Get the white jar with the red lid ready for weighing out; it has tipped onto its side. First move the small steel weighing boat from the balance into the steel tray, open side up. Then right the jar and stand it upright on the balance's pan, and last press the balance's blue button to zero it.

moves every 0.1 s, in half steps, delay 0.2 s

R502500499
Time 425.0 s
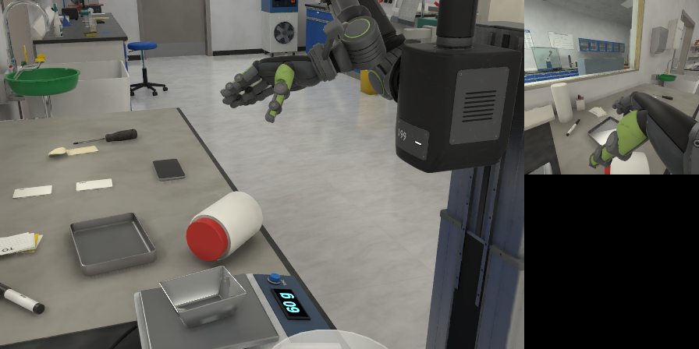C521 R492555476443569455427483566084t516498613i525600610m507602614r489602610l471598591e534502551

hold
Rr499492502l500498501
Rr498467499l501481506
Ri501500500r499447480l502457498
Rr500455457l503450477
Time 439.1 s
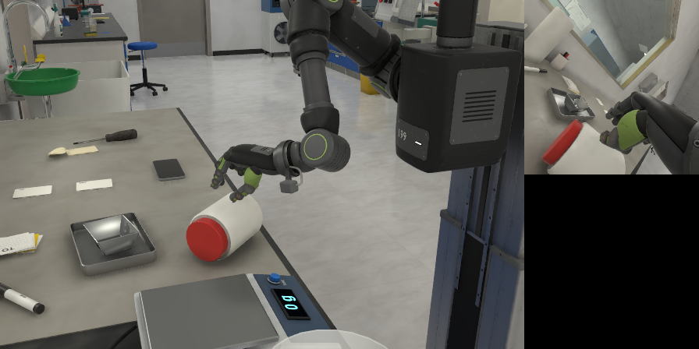C521 R484598487454585527426447541024t516530613i526570614m507571614r488547563l474544558e521515515

R510506500
hold
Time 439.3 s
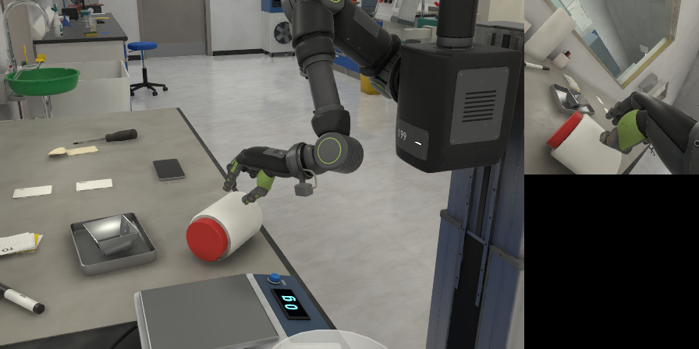C521 R488600487455585527425447540024t516530613i526570614m507571614r488547563l474544558e521516513

hold
R502500499
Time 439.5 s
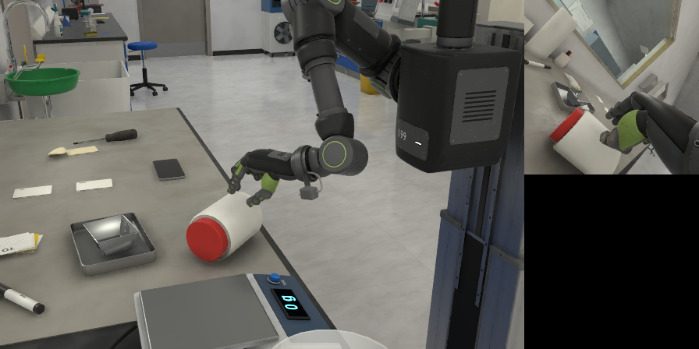C521 R489601487455585528425447540024t516530613i526570614m507571614r488547563l474544558e521516513

hold
R502502499
hold
R502500499
hold
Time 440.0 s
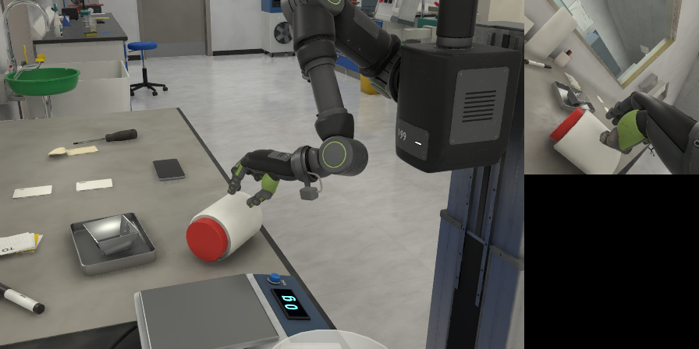C521 R489601487455585528425447540024t516530613i526570614m507571614r488547563l474544558e521516513

hold
Rt500499500i500502500
Rt500490502i500513500m500506501r500499504l500500501
Rt499473501i500529496m501522500r499503521l500500511
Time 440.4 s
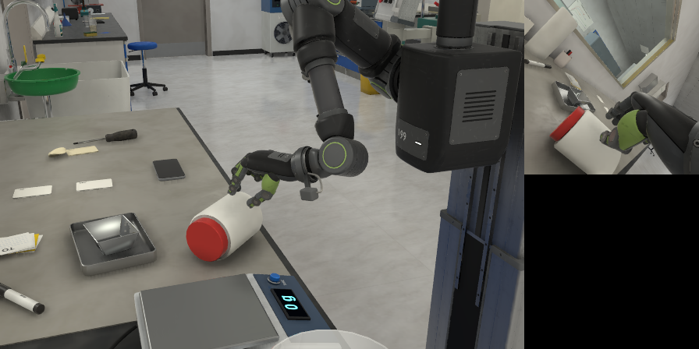C521 R489601487455585528425447540024t516530613i526570614m507571614r488547563l474544558e521516513

Rt500463497i499538489m500533496r498530542l498513530
Rt500464493i499534486m500537491r497561536l495544533
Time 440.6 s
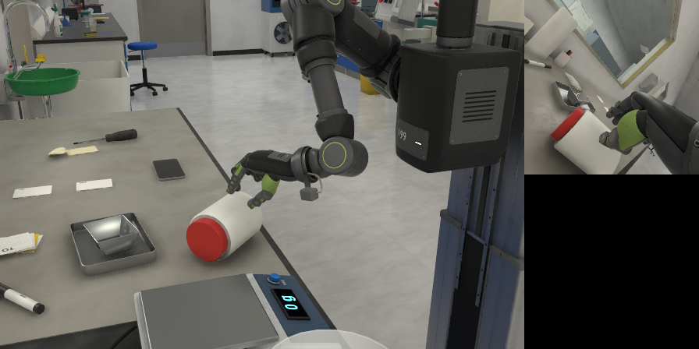C521 R489601487455585528425447540043t516521615i526583614m507577615r488545569l474543560e521516513

Rt500474492i499520490m499525492r499567516l492564513
Ri500512492m500516493r503546496l493553496
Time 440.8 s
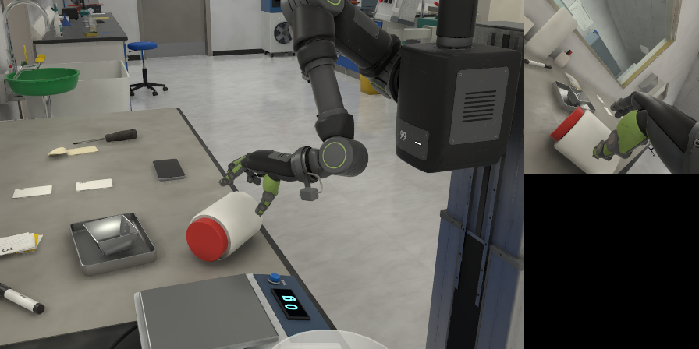C521 R489601487455585528425447540084t516497612i525605608m507601612r486570605l472555587e521516513

Ri500507494r503518493l498529487
Ri500506495m500504498r502506496l501510492
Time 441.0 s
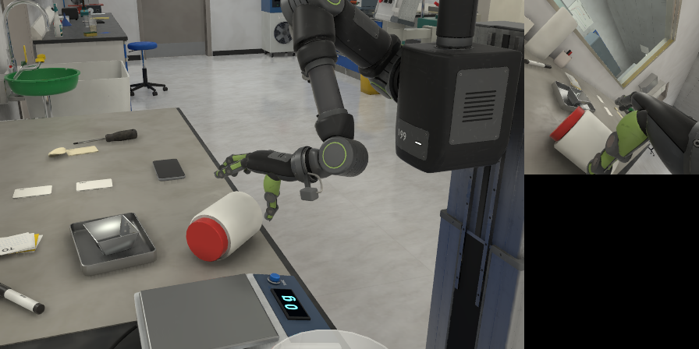C521 R489601487455585528425447540084t516485608i525612604m507613607r486611604l467600589e521516513

R500500500t501502500i500502498m500499502r501500501l502502498
R495512504t501503500m500498502
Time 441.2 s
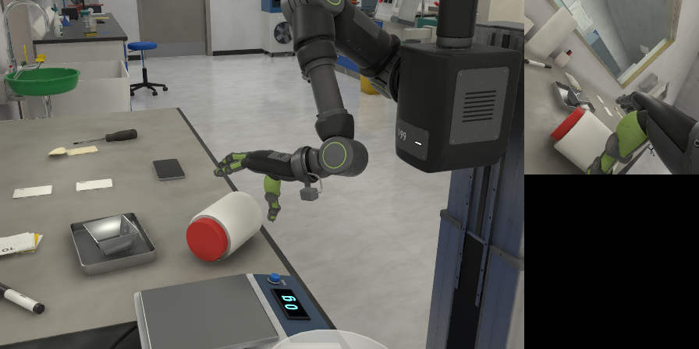C521 R489601487455585528425447540084t515483607i525614603m507617605r488615601l467609582e521516513

R486528508500502500500
R478542514i501502498
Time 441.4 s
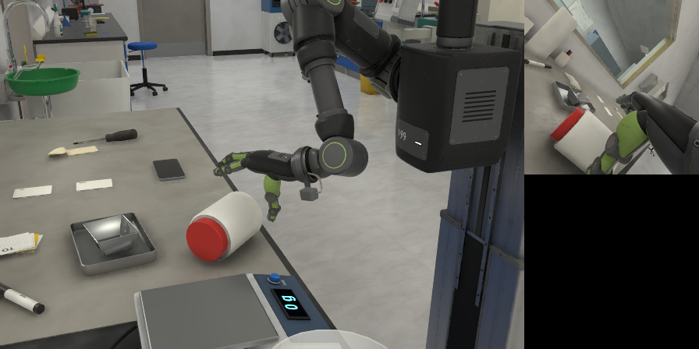C521 R488602487455585528425447540084t516485607i525613603m507616607r489615602l468609582e521517513

R474550515i501502498
R475552517i501502498
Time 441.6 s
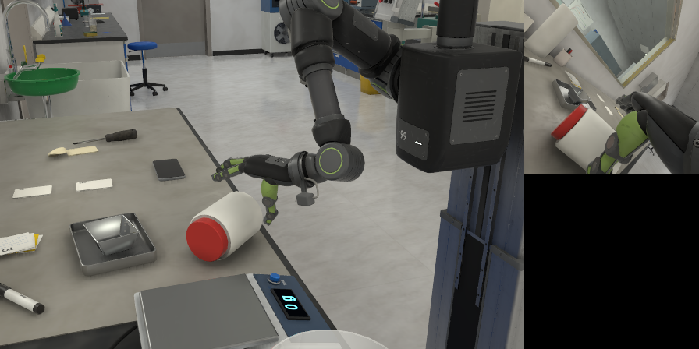C521 R486605488455585528425447540084t516486607i525613604m507615607r489615603l468608582e520519512

R475548517i500502497
R478542514i500503497
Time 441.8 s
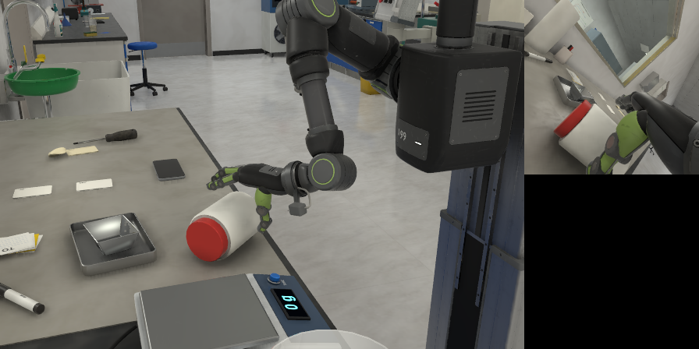C521 R484611490455585528425447540084t516486607i525612604m507615607r489614603l468608582e518522510

R481536512i500503497
R486530508i500503497
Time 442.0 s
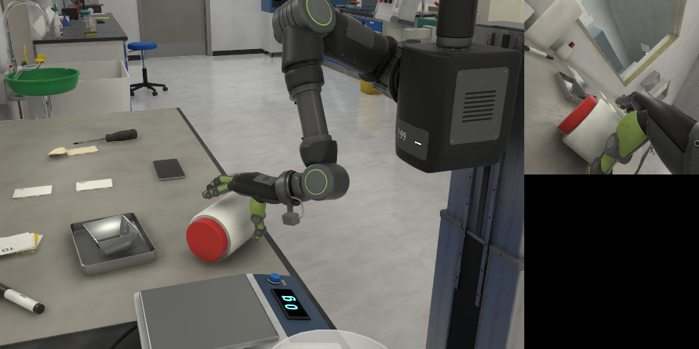C521 R481615492455585528425447540084t516486607i525612604m507615607r489614603l468608582e517525510

R491522507i500503497
R495512504i500503497
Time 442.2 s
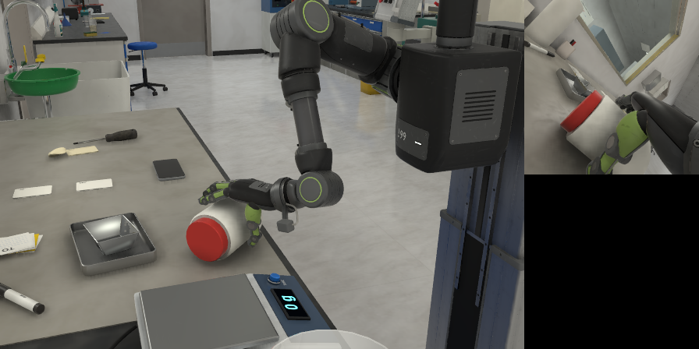C521 R479619493455585528425447540084t516486607i525612604m507615607r489614603l468608582e516528509

Ri500503497
Ri500502497
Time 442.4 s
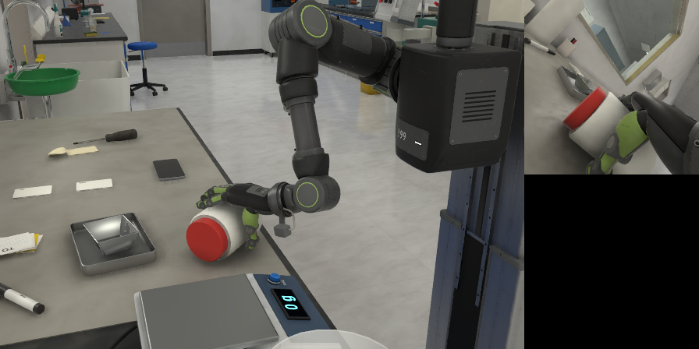C521 R479620493455585528425447540084t516486607i525613603m507615607r489614603l468608582e515529509

Ri501502496
hold
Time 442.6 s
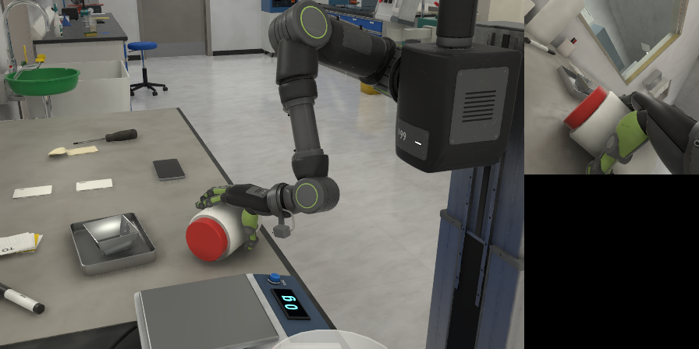C521 R479620493455585528425447540084t516486607i525614603m507615607r489614603l468608582e515529509

Rt500505503i500488506m500494504r500492505l501496504
R500498500i500498501
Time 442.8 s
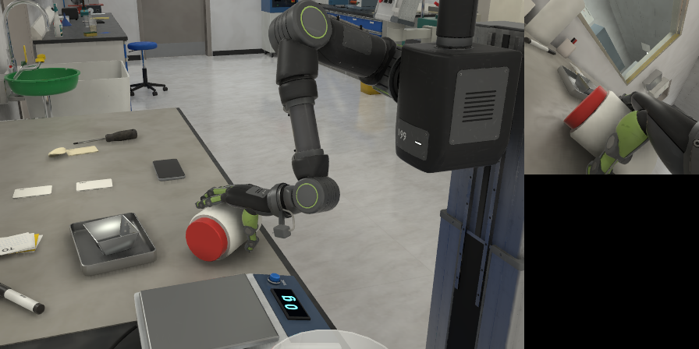C521 R479620493455585528425447540084t516486607i525614601m507615607r489614603l468608582e515529509

Rt500504502i500501499m500494504r500491505l501496504
Rt500501499m500494503r500497501l501496503
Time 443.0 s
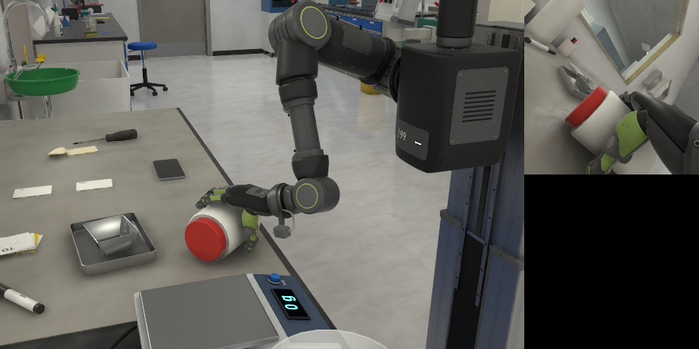C521 R478620493455585528425447540084t516489609i525610605m507611610r489611606l469606585e515529509

Rt500499499m500498501
Rt500499500m500499500l501496503
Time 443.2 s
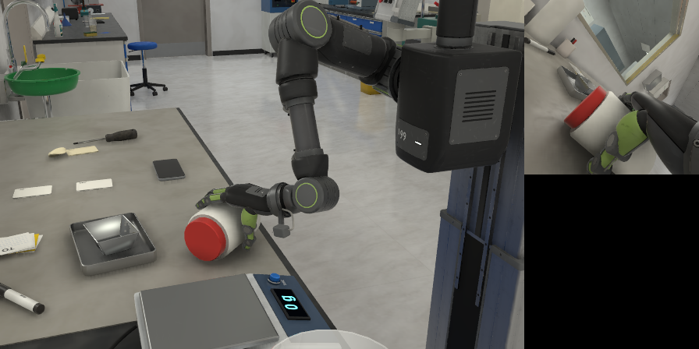C521 R478620493455585528425447540084t517491609i525613602m507609611r489609606l469604587e515529509

Rt500503503l501496503
Rt500505503l501495503
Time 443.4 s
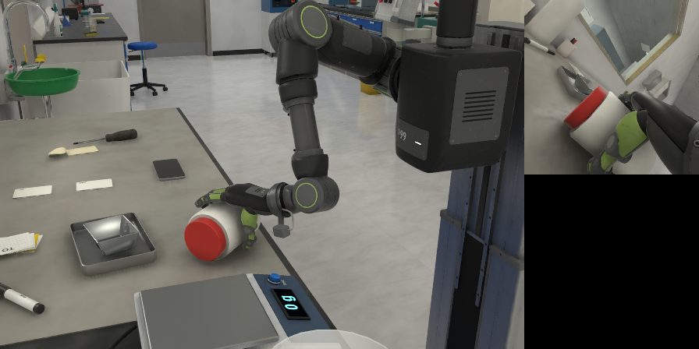C521 R478620493455585528425447540084t516490609i526614601m507609611r489609606l470602588e515529509

Rt500506503l501498501
Rt499500500
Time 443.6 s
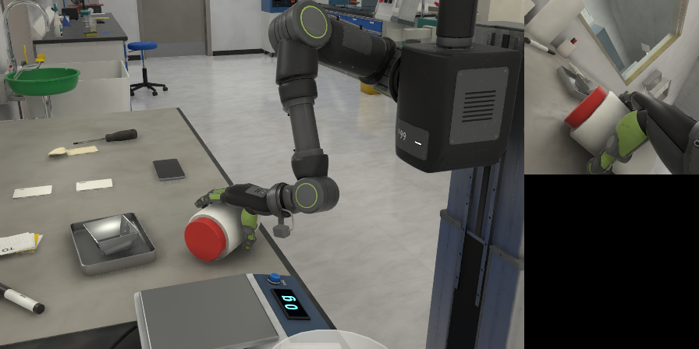C521 R478620493455585528425447540084t516492611i526614601m507609611r489609606l470600589e515529509

Rt500500499
Rt500504501l500499500
